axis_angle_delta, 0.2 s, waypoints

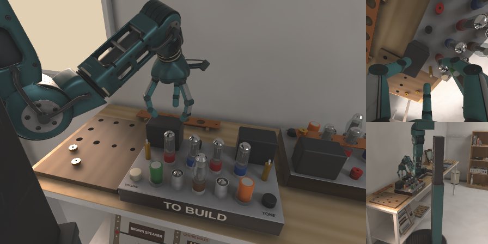R 278 -289 207, 0 0 -100, -90 43 0, 74, tips 0 -46 152, 39 22 153, -39 22 153. Base. Camera -251 -203 497, 83 -19 -52, -21 -98 2

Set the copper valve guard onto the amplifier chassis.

position: 5.2 -1.4 -0.7; rotation: 0.07 -1.00 -0.06 0.2; gripper: 8.5; thumb: 0.0 -0.5 0.0; index: 0.5 0.3 0.0; middle: -0.5 0.3 0.0
base: 0.0 0.0 0.0
